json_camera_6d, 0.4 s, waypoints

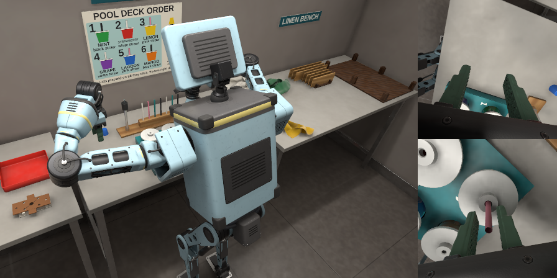R -96 -123 1607, -8 76 64, 13 -63 76, 26. L -452 -17 1237, -9 76 64, -62 -55 56, 46. Base. Camera 1086, 9 -76 -64
{"right": {"position": [-0.096, -0.123, 1.607], "rotation": [-0.988, -0.146, 0.044, 0.128, -0.634, 0.763], "gripper": 0.026}, "left": {"position": [-0.452, -0.017, 1.237], "rotation": [-0.777, 0.354, -0.520, -0.623, -0.545, 0.560], "gripper": 0.046}, "base": [0.000, 0.000, 0.000]}

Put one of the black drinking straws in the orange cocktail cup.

{"right": {"position": [-0.096, -0.160, 1.585], "rotation": [-0.988, -0.147, 0.044, 0.128, -0.633, 0.763], "gripper": 0.026}, "left": {"position": [-0.452, -0.017, 1.237], "rotation": [-0.777, 0.354, -0.521, -0.623, -0.545, 0.560], "gripper": 0.046}, "base": [0.000, 0.000, 0.000]}
